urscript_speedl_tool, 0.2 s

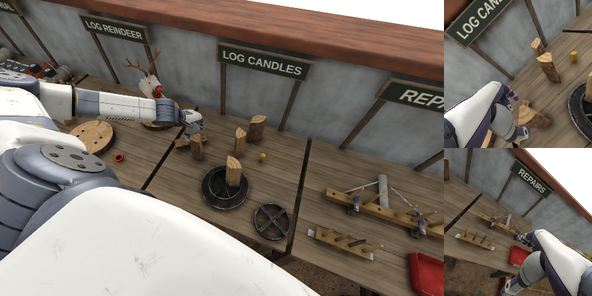R 464 472 -24, 0 100 0, 57 0 82, 96, tips 15 -12 123, 21 106 124, 4 106 125, -13 107 122, -28 104 102. L -106 627 511, 0 100 0, -54 0 -84, 40, tips 14 -9 124, 15 -85 126, 6 -43 74, -10 -41 66, -21 -39 60. Base. Head 35 55. Camera 1601, 0 82 57, 100 0 0

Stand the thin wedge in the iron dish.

speedl(in_tool([0.000, 0.000, 0.000, 0.00, 0.00, 0.00]), a=5) # right
rq_move(0) # right
set_thumb([0.000, 0.000, 0.000]) # right
set_index([0.000, 0.000, 0.000]) # right
set_middle([0.000, 0.000, 0.000]) # right
set_ring([0.000, 0.000, 0.000]) # right
set_little([0.000, 0.000, 0.000]) # right
speedl(in_tool([-0.001, 0.000, 0.022, 0.00, 0.00, 0.00]), a=5) # left
rq_move(154) # left
set_thumb([0.000, -0.011, 0.000]) # left
set_index([0.001, 0.012, -0.004]) # left
set_middle([0.000, 0.000, 0.000]) # left
set_ring([0.000, 0.000, 0.000]) # left
set_little([0.000, 0.000, 0.000]) # left
set_base([0.000, 0.000, 0.00])
set_head([0.00, 0.00])
